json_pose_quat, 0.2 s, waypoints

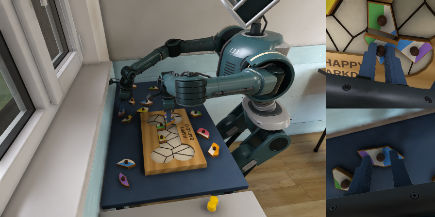R 654 -74 42, 31 4 -95, 13 -99 0, 28. L 393 80 70, 0 0 -100, 5 -100 0, 14. Base. Camera 397 887 656, 2 -84 -55, -100 0 -4
{"right": {"position": [0.654, -0.074, 0.042], "rotation": [0.010, -0.985, -0.065, -0.159], "gripper": 0.028}, "left": {"position": [0.393, 0.080, 0.070], "rotation": [0.000, -1.000, -0.023, 0.001], "gripper": 0.014}, "base": [0.000, 0.000, 0.000]}

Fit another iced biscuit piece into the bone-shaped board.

{"right": {"position": [0.655, -0.073, 0.031]}, "left": {"position": [0.393, 0.078, 0.055], "rotation": [-0.001, -1.000, -0.023, 0.000], "gripper": 0.011}}
